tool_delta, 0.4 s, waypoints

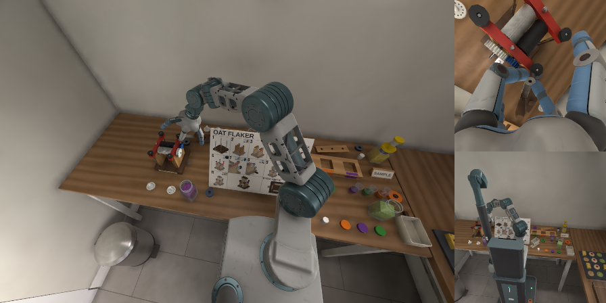R -213 601 519, -43 90 8, 17 -1 99, 12, tips 0 -16 155, 98 0 156, 0 15 155, -97 0 156. Base. Head 10 55. Camera 767, 0 82 57, 100 0 0

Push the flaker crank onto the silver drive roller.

R498499503500500500488t500522487i501500499m500465473r500500500 B500500500
